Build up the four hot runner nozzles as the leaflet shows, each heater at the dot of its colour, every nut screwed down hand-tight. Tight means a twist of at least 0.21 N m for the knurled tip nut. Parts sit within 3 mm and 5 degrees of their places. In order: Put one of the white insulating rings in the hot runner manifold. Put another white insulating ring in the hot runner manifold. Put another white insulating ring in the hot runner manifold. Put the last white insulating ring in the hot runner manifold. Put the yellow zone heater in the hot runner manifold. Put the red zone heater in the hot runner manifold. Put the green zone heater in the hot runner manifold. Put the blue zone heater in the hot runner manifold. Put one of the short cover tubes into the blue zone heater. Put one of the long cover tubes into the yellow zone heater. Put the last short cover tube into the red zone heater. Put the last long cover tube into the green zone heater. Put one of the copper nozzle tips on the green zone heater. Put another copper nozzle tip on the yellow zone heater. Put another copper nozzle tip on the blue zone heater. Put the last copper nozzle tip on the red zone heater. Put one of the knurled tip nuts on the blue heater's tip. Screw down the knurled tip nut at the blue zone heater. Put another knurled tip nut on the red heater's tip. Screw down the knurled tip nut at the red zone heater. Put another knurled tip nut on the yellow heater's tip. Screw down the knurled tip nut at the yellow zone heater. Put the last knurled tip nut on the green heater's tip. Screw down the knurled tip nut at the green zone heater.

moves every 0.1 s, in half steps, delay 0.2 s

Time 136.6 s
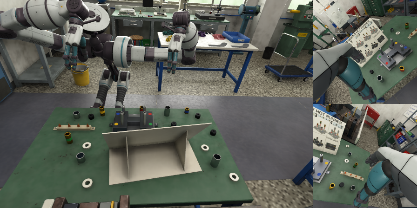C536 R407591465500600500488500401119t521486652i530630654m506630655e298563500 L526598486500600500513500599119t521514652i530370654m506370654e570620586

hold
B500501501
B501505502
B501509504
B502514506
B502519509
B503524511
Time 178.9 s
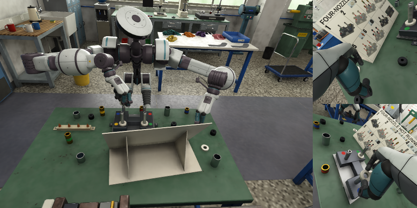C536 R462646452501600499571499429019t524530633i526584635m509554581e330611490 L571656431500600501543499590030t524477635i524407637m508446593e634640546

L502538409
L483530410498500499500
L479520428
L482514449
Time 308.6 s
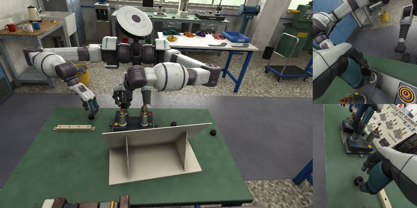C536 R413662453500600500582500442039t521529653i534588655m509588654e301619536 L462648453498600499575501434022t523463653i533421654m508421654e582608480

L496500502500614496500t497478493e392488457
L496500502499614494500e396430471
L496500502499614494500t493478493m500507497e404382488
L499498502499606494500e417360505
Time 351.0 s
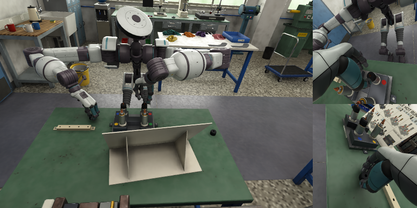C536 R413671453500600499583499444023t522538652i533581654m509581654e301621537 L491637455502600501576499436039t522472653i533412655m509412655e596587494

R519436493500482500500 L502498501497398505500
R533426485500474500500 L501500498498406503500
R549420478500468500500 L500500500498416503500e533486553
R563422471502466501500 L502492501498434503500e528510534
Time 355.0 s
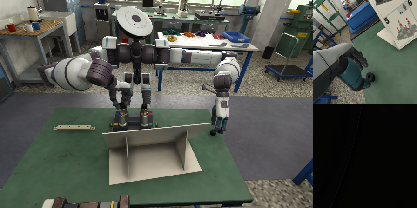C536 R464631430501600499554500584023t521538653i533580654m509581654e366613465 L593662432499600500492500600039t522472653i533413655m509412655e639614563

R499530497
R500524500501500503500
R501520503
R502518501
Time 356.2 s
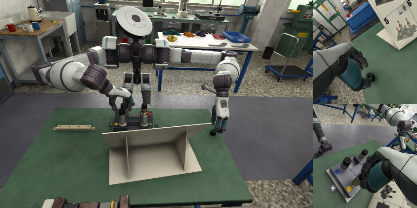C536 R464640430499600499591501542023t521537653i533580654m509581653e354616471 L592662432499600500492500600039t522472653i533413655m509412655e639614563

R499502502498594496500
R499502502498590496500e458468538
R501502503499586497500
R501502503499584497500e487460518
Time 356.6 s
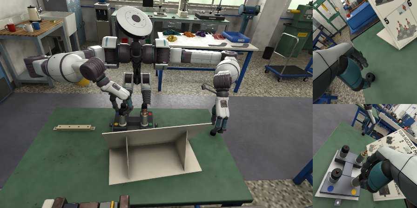C536 R464640431499600500596501473023t521538653i533580654m509581653e340611482 L593662432499600499492500600039t522472653i533413655m509412655e639614563

R501502503498584499500
R502502501497586501500t503513497i500495499m499494498e519474488
R502502501497590501500 Le501498498
R502502501498594499500
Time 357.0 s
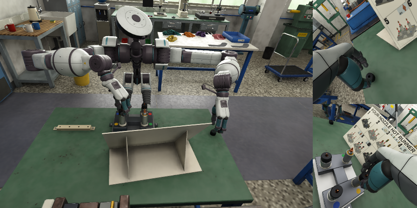C536 R464640431500600500565500424022t520538653i533580654m509581654e337603485 L593662432499600499492500600039t522472653i533413655m509412655e639613563

R503502499499598502500
R503502499499602502500t502513497i499492498m500492498
R506502499501606503500e605458445
R506502499501608503500e611424458
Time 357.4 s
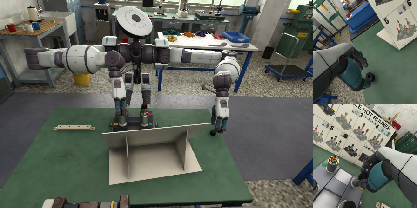C536 R464640431501600500505500400022t522538653i534581654m508581653e346598479 L592662432499600500492500600039t522472653i533413655m509412655e639613563

R506502499500610504500e619386475
R503502499500610504500e617378490
R501502498501608506500e616388499
R502502497502608504500e611408503
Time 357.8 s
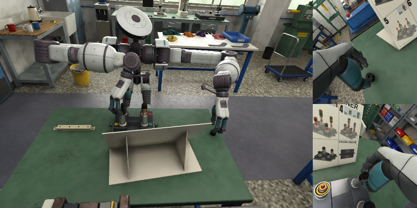C536 R465641431502600499435501424022t521538653i535580654m509580654e365584471 L592662432499600500492500600039t522472653i533413655m509412655e639614563

R502500497501604503500e601422508
R502500497501590503500e581440510
R499500497501566503500e553468505
R499500497502536501500
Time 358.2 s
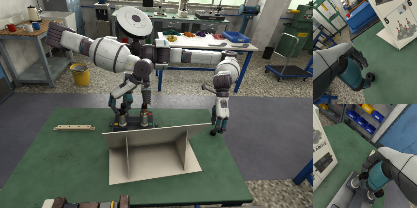C536 R465641430501600499401501487022t522538653i535580654m509580654e386565471 L593662432499600500492500600039t522472653i533413655m509412655e639614563

hold
hold
hold
R500502500t502509498i499496499m500496499
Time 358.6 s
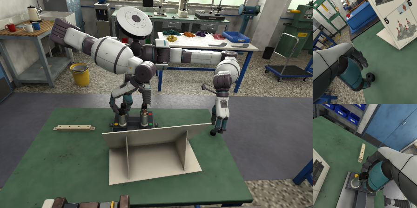C536 R465641430501600499400501509022t521537653i535579654m509580654e393561472 L593662432499600500492500600039t522472653i533413655m509412655e639614563

Rt500501500i500499500m500499500
R500502500500498500500t500499500i500501500m500501500
R501502498500494500500
R502502501500472500500t500499500i500501500m500501500
R502500501500446500500i500501500m500501500e477490511
R501498503500418500500t500496500i500504500m500504500
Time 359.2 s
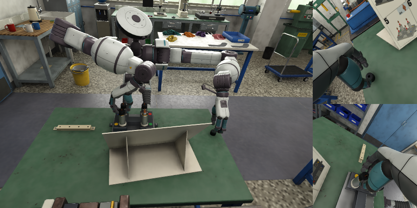C536 R465641430500600500400500506025t521536653i535581654m509582654e393561472 L593662432499600500492500600039t522472653i533413655m509412655e639614563

R500498504500400500500t500493500i499507500m500508500e433490525
R498500503498390499500m500508500
R498500503498388499500i499503500m500503500e390538519
R498500503499388497500m500499500e370586509
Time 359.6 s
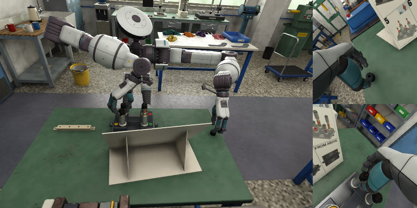C536 R465641431500600500414500449036t521531653i534587654m509588654e385560475 L593662432499600499492500600039t522472653i533413655m509412655e639614563

R496502500499390497500i500499500
R494502499499390497500
R496500502499390497500
R496498502500396496500e397562545
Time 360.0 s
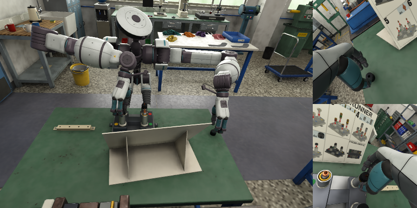C536 R465641431499600500475499403039t521529653i534588654m509589654e362572478 L592662432499600500492500600039t522472653i533413655m509412655e639614563

R496500500500404496500
R497500498500410496500e435550533
R498504496502416497500
R498500496502420497500
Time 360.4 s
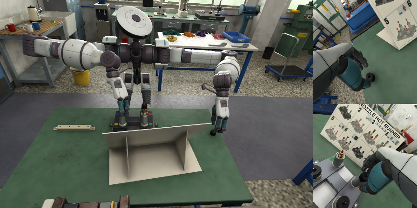C536 R464640431498600499545500411039t521529653i534588654m509589654e343583486 L592662432499600499492501600039t522472653i533413655m509412655e639613563

R499500497502422497500e480544502
R499500497502422497500
R499500497504424498500
R499502497504422498500e519546469
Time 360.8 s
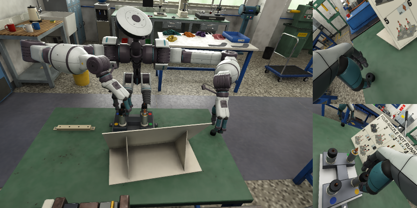C536 R464641431499600498586500449039t521529653i534587654m509588654e336592488 L593662432499600499492500600039t522472653i533413655m509412655e639613563

R500502496503418499500
R500500496503412499500e551540452
R502500497504402500500e568534443
R502500497503392502500
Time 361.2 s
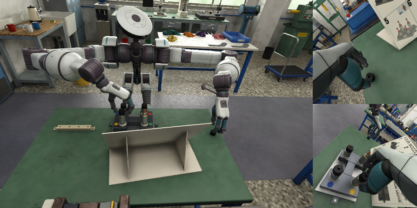C536 R464640430500600497600500503039t521529653i534587654m509588654e339601483 L592662432499600500492500600039t522472653i533413655m509412655e639613563

R504500498503388502500e602518434
R504500498503388502500e608500439
R506500499502388504500e610484448
R504498500502388504500
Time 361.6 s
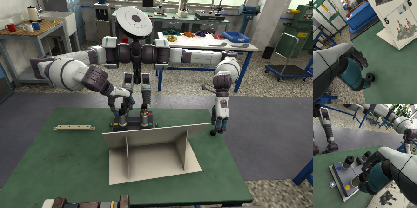C536 R464641430502600498571500570039t521529653i534587654m509588654e355607472 L593662432499600500492500600039t522472653i533413655m509412655e639614563

R504498500500388504500e601460466
R506500499500394504500e589420482
R504496500500404504500e579372502
R502496504500414504500e573362515
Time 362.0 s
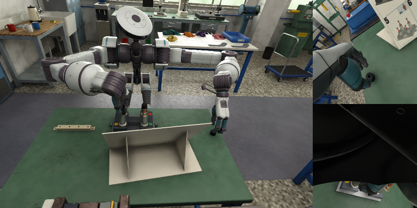C536 R464641429503600499501501600039t521529653i534587654m509588654e374604463 L593662432499600500492500600039t522472653i533413655m509412655e639613563

R501494503500420504500e562372524
R501498503498424503500e552404523
R500498500499444502500e533442515
R500500500499472502500
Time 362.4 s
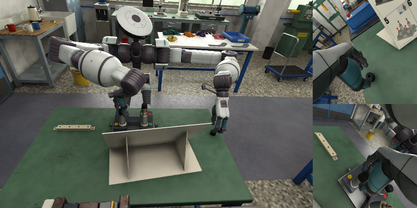C536 R465641430501600500444501583039t521529653i534587654m509588654e388580464 L593662432499600500492500600039t522472653i533413655m509412655e639613563

R498500499
hold
Rt500501500
Rt500504500i500497500m501497500
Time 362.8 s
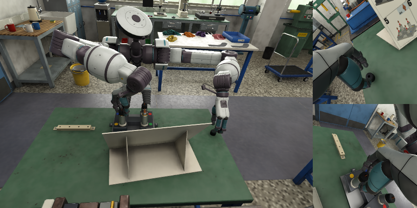C536 R465641430501600500429501571039t521529653i534587654m509588654e392572466 L592662432499600500492500600039t522472653i533413655m509412655e639613563

R500500500500502500500t500508500i500493500m501493500
Rt500510500i500490500m500490500
R500500500500502500500t500505500i500490500m500489500
Rt500500499i500499500m500499500
R501500498500502500500t501506498i499498499m500498498
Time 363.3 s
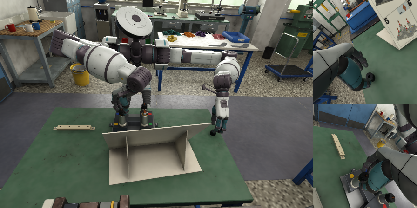C536 R465641430501600499430501571027t521535653i534582655m509583655e392572466 L593662432499600500492500600039t522472653i533413655m509412655e639613563

R502502497500518500500t502514496i498496498m499496497e500500500
R499502497500544500500t502517496i498493498m499493497e493496503
R498500499500572500500i499492497
R497500498500594500500i499491497m500492497e460504508
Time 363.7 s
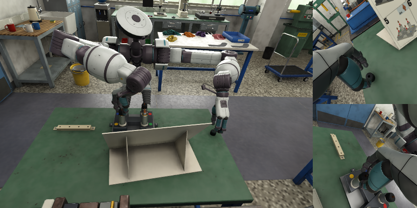C536 R465641430501600499433501575024t521537653i534581655m509582654e392572466 L593662432499600500492500600039t522472653i533413655m509412655e639613563

R497500498501606498500e435524507
R497500501501610498500e407554506
R496502500499610497500t501514496e387582508
R497500501499612497500e381584518
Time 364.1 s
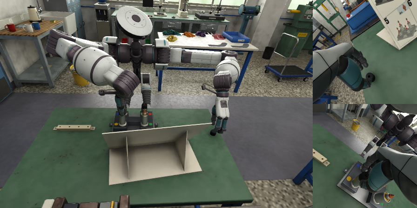C536 R464641430499600499488501599023t521538653i534581654m509581654e385574468 L593662432499600499492500600039t522472653i533413655m509412655e639613563

R496500502500612496500e380572532
R496500502500612496500
R496500502500610496500e396496563
R498500503498610496500
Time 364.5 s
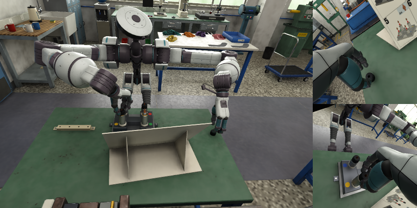C536 R464641430498600499561502579023t521537653i534581654m509581654e363588471 L592662432499600499492500600039t522472653i533413655m509412655e639613563

R499500502498604496500e421460571
R501500503498596496500
R501500503498586496500e463436560
R501500503498576496500
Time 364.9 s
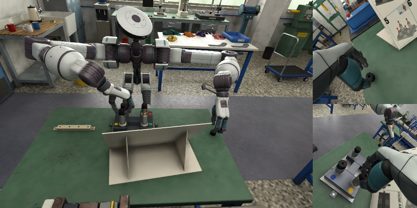C536 R464641430498600500599502515023t521537653i534580654m509581654e345584484 L593662432499600499492500600039t522472653i533413655m509412655e639614563

R501500503497566498500e495424546
R501500503497562498500
R501500503497562501500e513438529
R502500501499562502500e509470512
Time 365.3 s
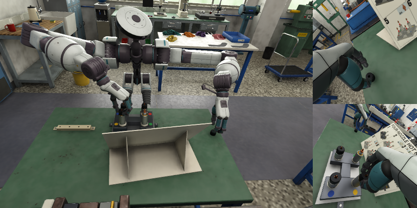C536 R464641431500600500592500460023t520537653i534580654m509581654e341571494 L593662432499600500492500600039t522472653i533413655m509412655e639614563

R502500501497562501500e510490499
R502500501497564501500t504515496m500493498e510504487
R502500501497572501500e516522470
R502500501499582502500e525540452
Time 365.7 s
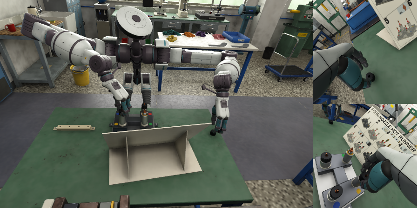C536 R464641431500600500566500425023t520537653i534580654m509581654e343563497 L593662432499600500492500600039t522472653i533413655m509412655e639614563

R503500499499592502500e543550435
R503500499499600502500e565564418
R504500500498608503500e587556412
R506500499498610503500
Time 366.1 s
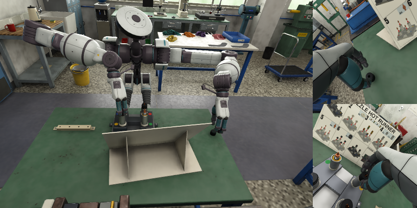C536 R464641431501600500516500401023t521537653i534580654m509581654e348570488 L593662432499600500492500600039t522472653i533413655m509412655e639614563

R506500499500610504500e619474449
R504500498501612506500e619458463
R504500498501612506500e614460471
R502500497501610506500e607450486
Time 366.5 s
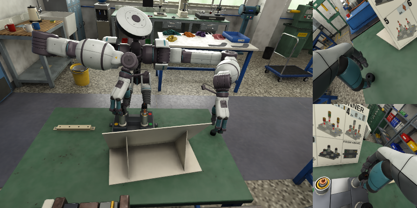C536 R465641431502600499444501417023t521537653i534580654m509581654e366575474 L592662432499600500492500600039t522472653i533413655m509412655e639613563

R501500498501604503500e596440500
R501500498501590503500e580446507
R501498498501566503500e559456511
hold
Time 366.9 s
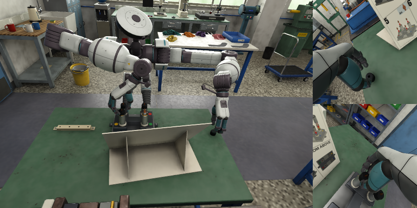C536 R465641430501600499402501480023t520537653i534580654m509581654e386565471 L593662432499600500492500600039t522472653i533413655m509412655e639613563

R500500500502510501500
R500500500
hold
Rt502508498i499496499m500496498
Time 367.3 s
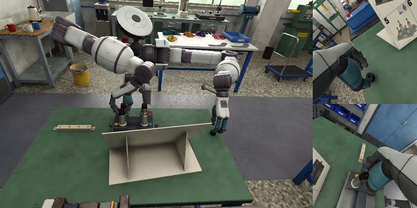C536 R465641430501600499400501509023t521537653i534580654m509581654e394560473 L593662432499600500492500600039t522472653i533413655m509412655e639613563

R500500500500498500500t500501500i500499500m500499500
Rt500499500i500501500m500501500
R500500500500498500500
R500500500500486500500t500499500i500501500m500501500
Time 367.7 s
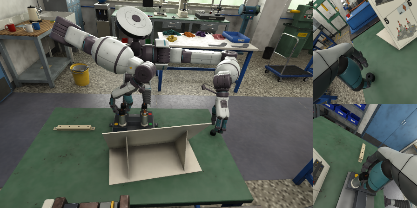C536 R465641430500600499400500509025t520536653i534581654m509582654e394560473 L593662432499600500492500600039t522472653i533413655m509412655e639613563

R502500501500462500500i500501500m500501500
R501500503500434500500t500496500i500505500m500505500e467488515
R501500503500410500500t501493500i499506500m500506500
R498498503500396500500t501494500e423496526
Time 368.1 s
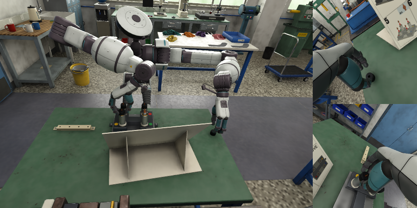C536 R465641430500600500400500491028t520535653i534583654m509584655e392559473 L593662432499600500492500600039t522472653i533413655m509412655e639613563

R498500503498390499500i500501500m500501500e396532516
R498500503498388499500e374568510
R496502502499388497500e367584514
R494502501499390497500
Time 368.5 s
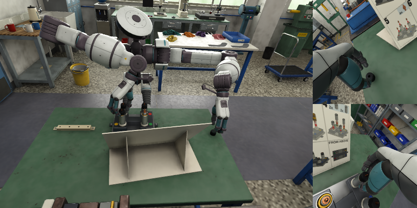C536 R465641431499600500431499427039t521529653i534588654m509589655e378560477 L593662432499600499492501600039t522472653i533413655m509412655e639614563

R494500501499390497500
R497498501499392497500e390560545
R496500500500400496500
R497498498500408496500e426552537
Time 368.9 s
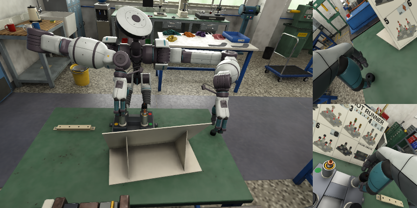C536 R465641431498600500502500400039t521529653i534587654m509588655e354575481 L592662432499600499492500600039t522472653i533413655m509412655e639613563

R497502498502416497500
R498498496502420497500
R497500498502424497500e471546508
R498500496502424497500
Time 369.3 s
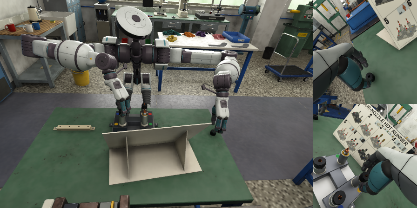C536 R464641431498600499561500421039t521529653i534587654m509588655e340585488 L592662432499600499492500600039t522472653i533413655m509412655e639613563

R499500497502424497500e497542489
R499500497504422498500
R499500497504420498500
R499500497503418499500e537542459
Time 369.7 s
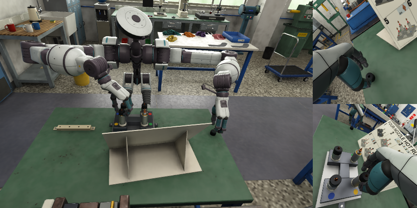C536 R464641431499600498593500464039t521529653i534587654m509588655e336593488 L592662432499600499492500600039t522472653i533413655m509412655e639614563

R500500496503410499500
R502500497503400499500e575534438
R504502498504392500500e589526435
R504500498503388502500
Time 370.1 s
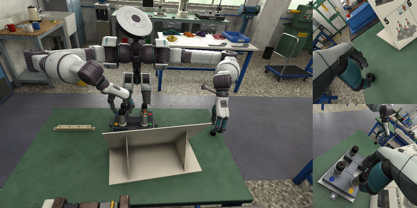C536 R463641430500600498597500523039t521529653i534587654m509588655e343602481 L592662432499600499492500600039t522472653i533413655m509412655e639613563

R504500498502388504500e610502439
R504500498502388504500e609486449
R506498499501388503500e606478457
R504498500500388504500e599452469
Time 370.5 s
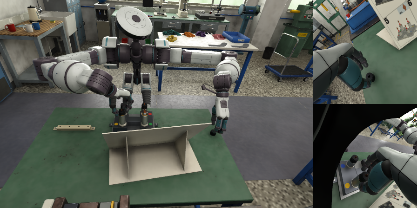C536 R464641430502600499553500585039t521529653i534587654m509588655e361607468 L593662432499600500492500600039t522472653i533413655m509412655e639614563

R504500500500392504500e590408487 Le498504499
R504496500500400504500e581366505
R503494502500408504500e576360518
R501496503500416504500e562382524
